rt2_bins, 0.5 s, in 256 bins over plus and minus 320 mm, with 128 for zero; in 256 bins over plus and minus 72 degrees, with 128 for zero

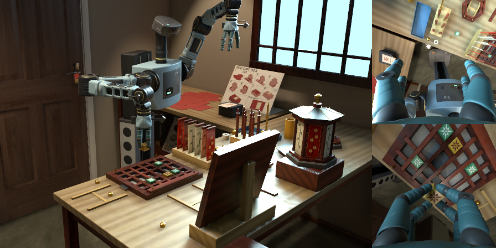R 251 -503 143, -1 1 -100, 47 -88 -1, 6, tips 19 -11 130, 19 11 131, -19 11 131, -19 -10 131. L 396 114 503, 0 0 -100, 0 -100 0, 112, tips 19 66 131, 19 -66 131, -19 -66 131, -19 66 131. Base. Camera 1138 -1913 765, -42 86 -30, 90 44 2

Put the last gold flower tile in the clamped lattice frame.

0 127 126 103 128 127 123 255 128 128 128 128 128 128 128 128 128 128 128 128 128 128 128 128 128 128 0 128 128 128 128 128 128 128 128 128 128 128 128 128 128 128
